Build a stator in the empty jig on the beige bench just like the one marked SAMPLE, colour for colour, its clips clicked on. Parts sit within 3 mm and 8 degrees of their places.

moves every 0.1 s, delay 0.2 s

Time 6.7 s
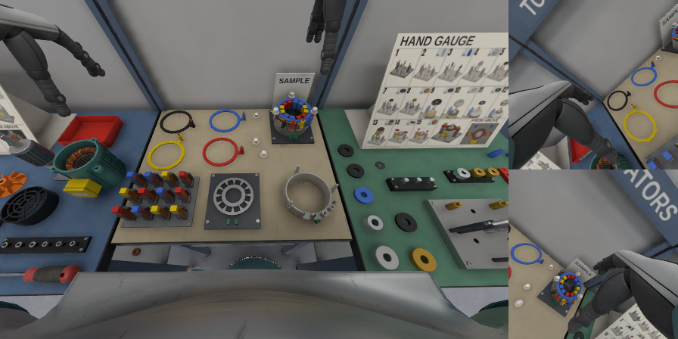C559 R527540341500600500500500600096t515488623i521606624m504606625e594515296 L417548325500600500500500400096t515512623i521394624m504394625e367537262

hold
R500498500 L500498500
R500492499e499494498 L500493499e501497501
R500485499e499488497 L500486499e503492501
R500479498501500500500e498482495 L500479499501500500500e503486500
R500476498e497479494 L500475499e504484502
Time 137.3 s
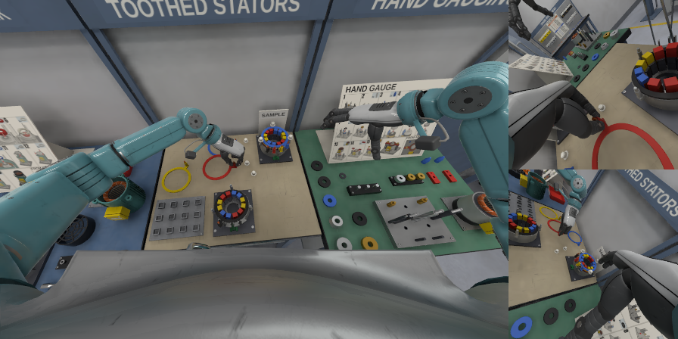C559 R561590327500600500429500570096t515470612i521623613m504624614e616576261 L479629335499600501401499515001t515466624i516445626m507455563e406575293

L497491449500540502500e499494504
L497493448501540502500e501497503
L497495447501540502500e503499502
L497495447501539502500
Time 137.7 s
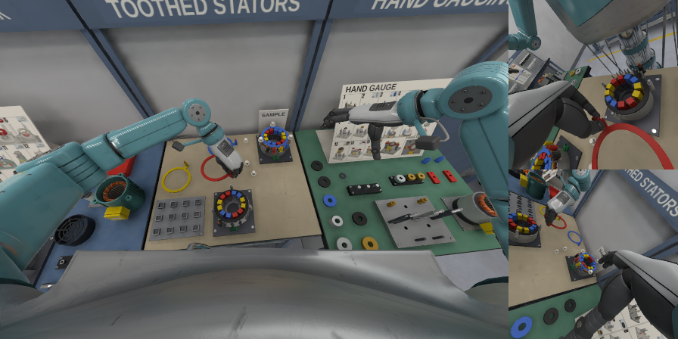C559 R561589327500600500429500570096t515470612i521623613m504624614e616576262 L478622316498600503425497567001t515466624i516445626m507455563e405572294

L497495448501539501500
L497496449501539501500
L497501454501536500500
L497506461500530500500
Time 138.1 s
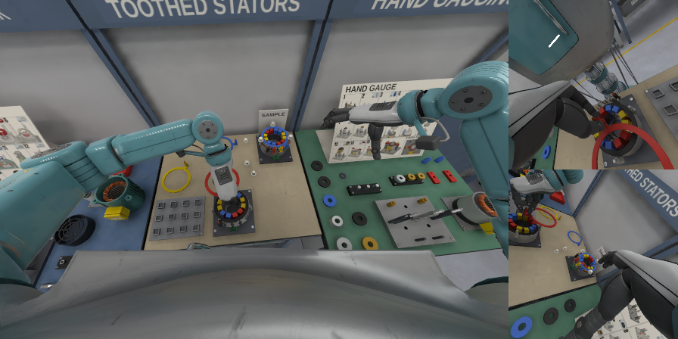C559 R561589327500600500429500570096t515470612i521623613m504624614e616576262 L477620295499600507473493596001t515466624i516445626m507455563e409573295

L498506477500517501500
L499502492500506501500
hold
hold
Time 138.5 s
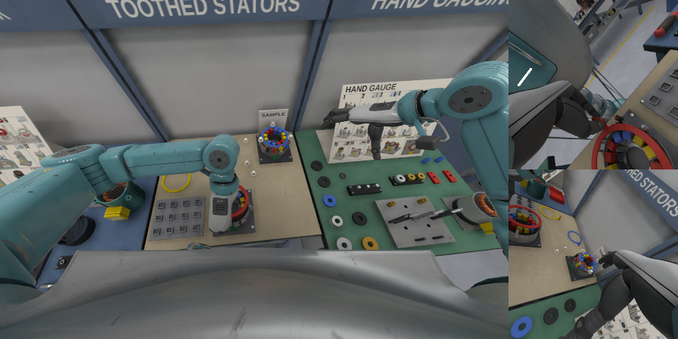C559 R561589327500600500429500570096t515470612i521623613m504624614e616576262 L476622282501600508507492599001t515466624i516445626m507455563e412575296

L500509500
L501517499500499499500
L501513499
hold
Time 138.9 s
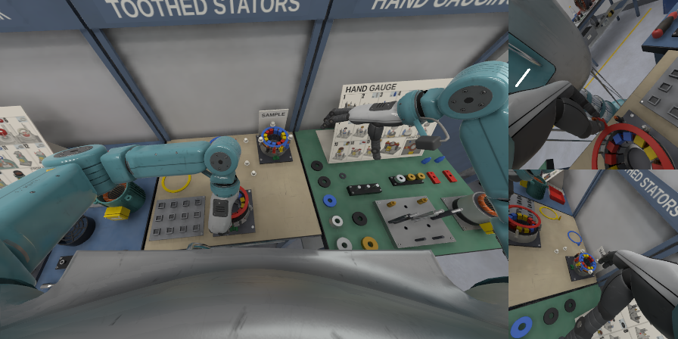C559 R561589327500600500429500570096t515470612i521623613m504624614e616576262 L476625282501600507507492599001t515466624i516445626m507455563e412576295

hold
L499502500
L499504501
L500506501
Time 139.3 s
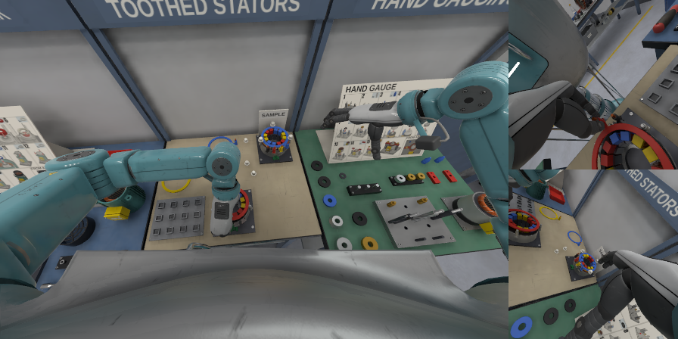C559 R561589327500600500429500570096t515470612i521623613m504624614e616576262 L477627281502600507507492599001t515466624i516445626m507455563e412577294

L500506500
L500504500
Lt503488496
L499503501
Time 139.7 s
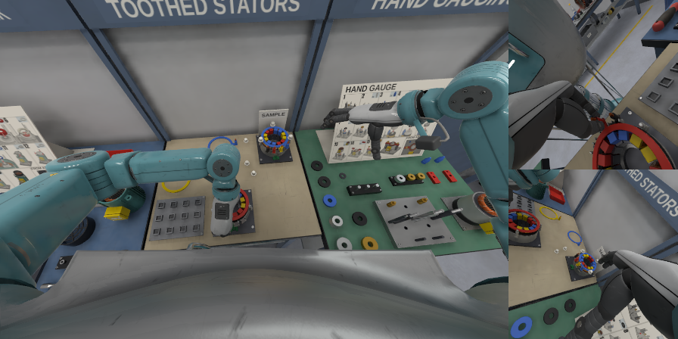C559 R561589327500600500429500570096t515470612i521623613m504624614e616576262 L476629282502600508507492599001t514465624i516444626m507455563e412577294

hold
hold
hold
L499497500
